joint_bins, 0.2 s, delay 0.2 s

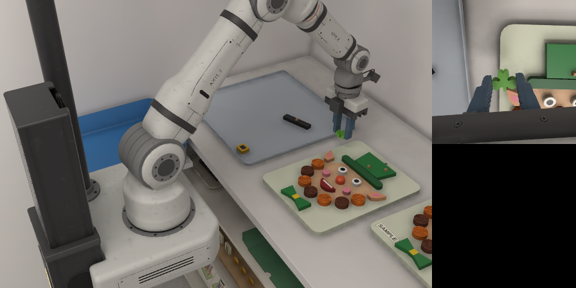R joints -8 40 95 1 45 -1, 631 78 912, 0 1 -100, 14 -99 -1, 32. Torso joints 521. Base. Camera -240 -937 1808, 35 73 -58, 89 -45 -3

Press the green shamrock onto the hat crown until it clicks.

143 131 121 129 132 118 0 128 128 128 128
